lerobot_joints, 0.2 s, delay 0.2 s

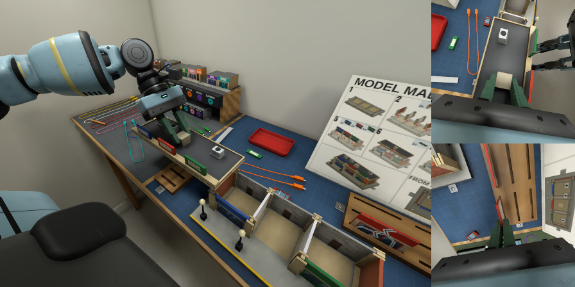R joints 142 51 -102 102 -77 92 -34, 516 -280 92, 0 0 -100, 99 -11 0, 4. L joints -20 108 58 104 135 -79 110, 455 320 126, -6 -57 -82, -99 11 0, 30. Torso joints 346. Base. Camera 206 47 388, 65 43 -63, 55 -84 0
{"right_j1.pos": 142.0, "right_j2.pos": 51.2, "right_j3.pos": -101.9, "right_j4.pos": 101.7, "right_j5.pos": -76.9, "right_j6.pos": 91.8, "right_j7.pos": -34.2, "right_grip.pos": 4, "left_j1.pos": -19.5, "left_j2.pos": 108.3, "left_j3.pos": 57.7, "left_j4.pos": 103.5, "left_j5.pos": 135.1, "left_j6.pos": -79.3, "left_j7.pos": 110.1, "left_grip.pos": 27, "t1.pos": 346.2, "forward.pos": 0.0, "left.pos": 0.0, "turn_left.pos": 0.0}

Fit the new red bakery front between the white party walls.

{"right_j1.pos": 146.8, "right_j2.pos": 45.4, "right_j3.pos": -98.9, "right_j4.pos": 105.0, "right_j5.pos": -70.7, "right_j6.pos": 94.5, "right_j7.pos": -24.6, "right_grip.pos": 0, "left_j1.pos": -19.5, "left_j2.pos": 108.3, "left_j3.pos": 57.8, "left_j4.pos": 103.4, "left_j5.pos": 135.2, "left_j6.pos": -79.4, "left_j7.pos": 110.1, "left_grip.pos": 0, "t1.pos": 345.8, "forward.pos": 0.0, "left.pos": 0.1, "turn_left.pos": 0.0}
